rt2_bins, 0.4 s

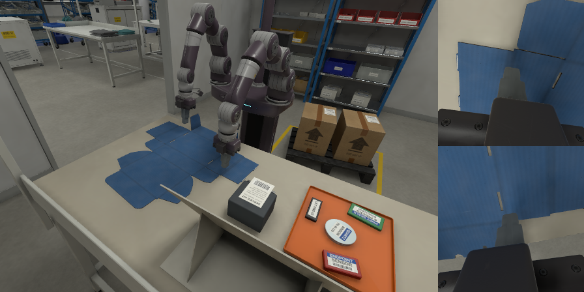R 402 -133 65, 10 2 -99, 2 -100 -2, 0. L 519 215 43, 0 0 -100, 3 -100 0, 0. Base. Camera 1081 607 592, -66 -50 -56, -63 78 4

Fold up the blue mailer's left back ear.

0 194 158 117 126 123 128 255 166 140 108 133 129 126 255 128 128 128
